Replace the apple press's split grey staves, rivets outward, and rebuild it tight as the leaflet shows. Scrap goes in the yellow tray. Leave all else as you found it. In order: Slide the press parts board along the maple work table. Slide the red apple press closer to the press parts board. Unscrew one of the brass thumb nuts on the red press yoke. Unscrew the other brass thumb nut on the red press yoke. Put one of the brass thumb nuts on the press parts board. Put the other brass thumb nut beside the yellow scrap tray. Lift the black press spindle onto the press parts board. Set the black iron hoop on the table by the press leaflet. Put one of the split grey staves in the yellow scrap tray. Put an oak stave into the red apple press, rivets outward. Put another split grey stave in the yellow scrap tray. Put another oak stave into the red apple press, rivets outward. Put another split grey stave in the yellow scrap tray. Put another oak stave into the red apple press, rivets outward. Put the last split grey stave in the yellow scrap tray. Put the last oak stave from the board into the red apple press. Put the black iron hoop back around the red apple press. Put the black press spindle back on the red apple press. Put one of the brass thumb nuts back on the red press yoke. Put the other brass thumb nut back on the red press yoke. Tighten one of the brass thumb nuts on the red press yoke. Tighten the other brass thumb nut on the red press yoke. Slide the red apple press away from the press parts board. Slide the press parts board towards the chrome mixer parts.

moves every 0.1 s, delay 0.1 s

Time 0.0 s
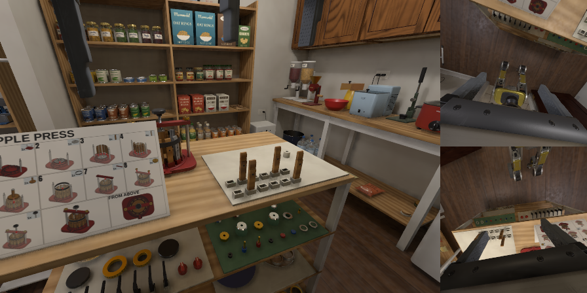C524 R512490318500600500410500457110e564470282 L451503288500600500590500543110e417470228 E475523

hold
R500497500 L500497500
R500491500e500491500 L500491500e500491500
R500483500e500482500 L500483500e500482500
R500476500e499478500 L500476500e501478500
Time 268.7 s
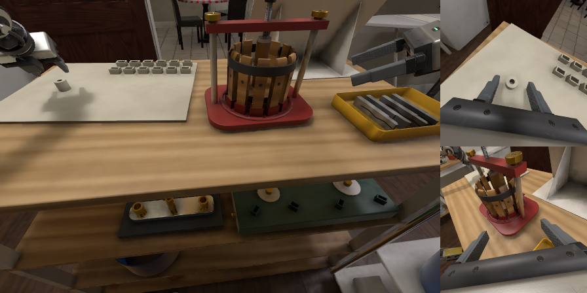C544 R565536350425553539547500588110e618521259 L376549383471571564591500541060e377517277 E505544

L496489483500500500528
L493486475
L493486475500500500510
L494489481
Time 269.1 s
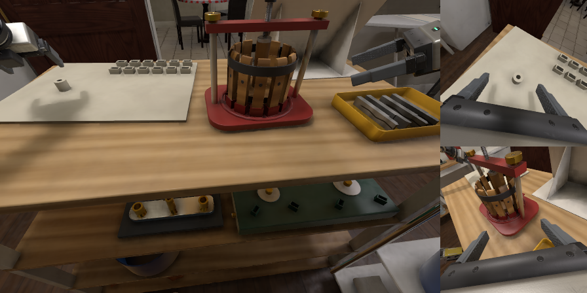C544 R566536350425553539547500589110e618521259 L374543374471571565591500541110e374517271 E505544

L496493488
hold
hold
hold
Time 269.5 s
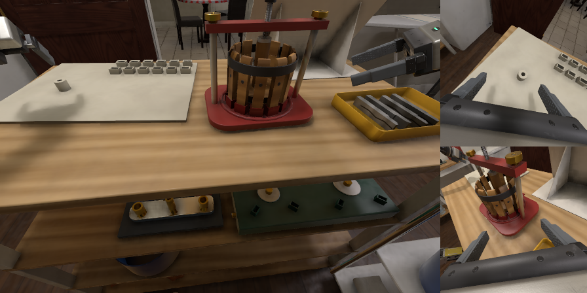C544 R566536350425554539547500588110e618521259 L373541370471571564591500541110e371518266 E505544

hold
E500498
E500481
E500453
E500426
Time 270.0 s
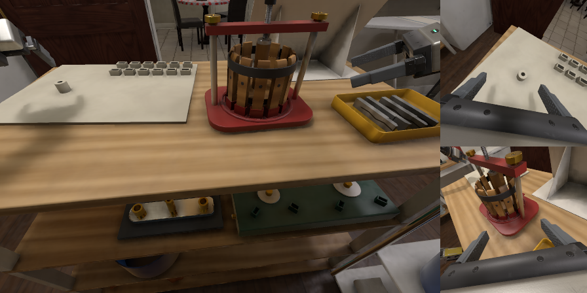C543 R566537350425554539547500588110e618521258 L373541370471571564591500541110e372519266 E505543

E500415
E500426
hold
hold
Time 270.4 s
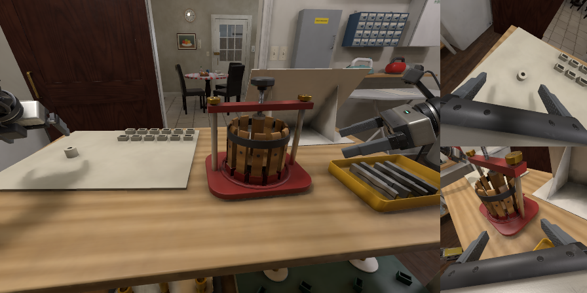C525 R566544346425554539547500588110e618528255 L373548366471571564591500541110e372526263 E505524

hold
hold
hold
hold
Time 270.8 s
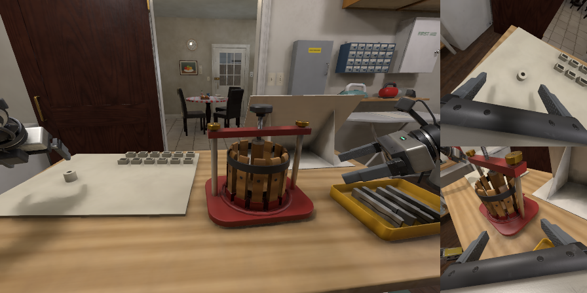C520 R566545346425554539547500588110e618530254 L373550366471571564591500541110e372527262 E505520

hold
hold
hold
hold
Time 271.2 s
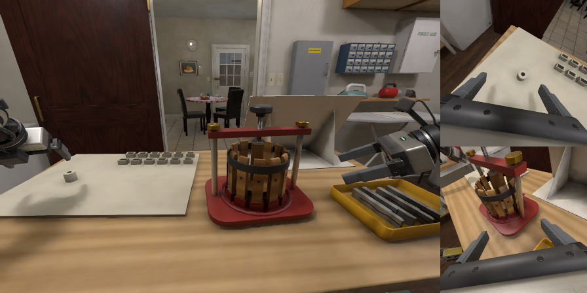C520 R566545346425554539547500588110e618530254 L373550366471571564591500541110e372527262 E505520

hold
hold
hold
hold
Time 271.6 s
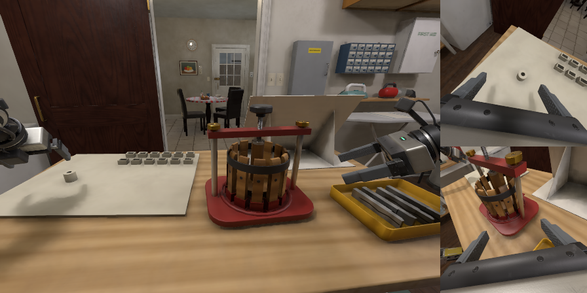C520 R566545346425554539547500588110e618530254 L373550366471571564591500541110e372527262 E505520

done
